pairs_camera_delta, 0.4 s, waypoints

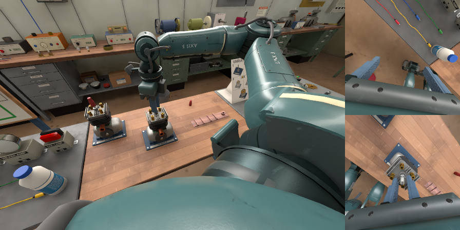R -66 -32 456, 1 71 70, 22 -69 69, 22. L -532 208 128, 0 71 70, 61 -56 56, 110. Base. Head -40 45. Camera 497, 0 -71 -71

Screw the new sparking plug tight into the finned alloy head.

R: position x=+0 y=+0 z=+0 rotation rx=+0.0 ry=-9.1 rz=-9.1 | L: position x=+0 y=+0 z=+0
